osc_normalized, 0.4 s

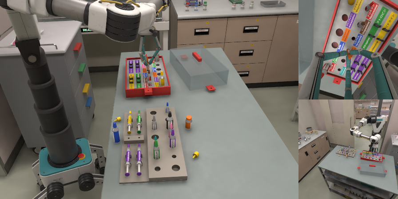R 502 -124 77, -1 0 -100, -92 38 1, 6, tips 0 -9 199, 10 6 199, -7 4 199. Base. Camera 151 -1183 629, 26 78 -57, 94 -34 -4

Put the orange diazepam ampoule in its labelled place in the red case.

[-0.002, 0.007, -0.012, -0.013, 0.025, 0.000, 1.00, 0.000, 0.000, 0.000, 0.000, 0.000, 0.000, 0.000, 0.000, 0.000, 0.000, 0.000, 0.000]
